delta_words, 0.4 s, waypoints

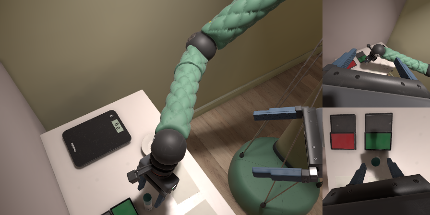R -32 758 255, -25 94 -25, -71 0 71, 60. L 183 418 237, -90 39 21, 23 0 97, 110. Camera 858, 0 80 60, 100 0 0

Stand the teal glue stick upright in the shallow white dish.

R left 11 down 39 near 9 tipaway 0 L right 0 tipaway 0
